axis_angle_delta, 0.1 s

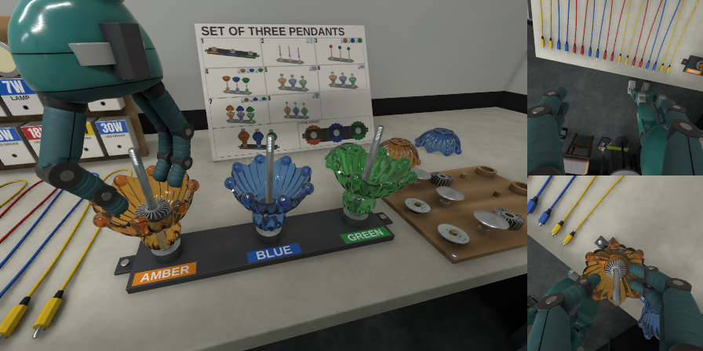R 403 31 116, 0 0 -100, 68 -73 0, 39, tips 0 -29 145, 12 28 146, -12 28 147. L 335 372 292, 0 0 -100, 7 -100 0, 126, tips 0 75 145, 12 -74 147, -12 -74 147. Base. Head -18 32. Camera 193 -27 242, 80 -26 -53, -31 -95 0

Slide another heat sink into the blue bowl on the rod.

right position: 0.0 -0.7 3.1; rotation: 0.05 -0.02 1.00 0.8; gripper: 4.5; thumb: 0.0 -0.3 0.0; index: 0.0 0.3 0.0; middle: 0.0 0.3 0.0
left position: 0.0 0.0 0.0
base: 0.0 0.0 0.0
